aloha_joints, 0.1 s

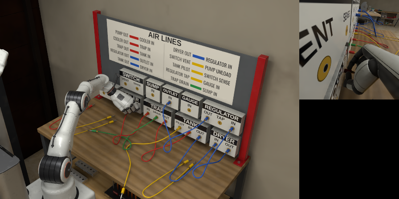R joints -29 58 53 -75 92 123, 821 198 61, 50 -6 -86, -11 -99 0, 1, tips 23 47 154, 27 75 157, 9 64 89, -15 61 80, -31 59 73. Torso joints 439. Base. Camera -509 -989 1251, 66 53 -53, 62 -78 0
[-0.503, 1.007, 0.921, -1.312, 1.607, 2.143, 0.01, 0.023, 0.047, 0.154, 0.027, 0.075, 0.157, 0.009, 0.064, 0.089, -0.015, 0.061, 0.080, -0.031, 0.059, 0.073, 0.439, 0.000, 0.000, 0.000]

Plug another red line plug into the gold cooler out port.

[-0.498, 1.034, 0.874, -1.316, 1.616, 2.120, 0.00, 0.027, 0.068, 0.144, 0.031, 0.056, 0.145, 0.009, 0.064, 0.089, -0.015, 0.061, 0.080, -0.030, 0.059, 0.073, 0.439, 0.000, 0.000, 0.000]
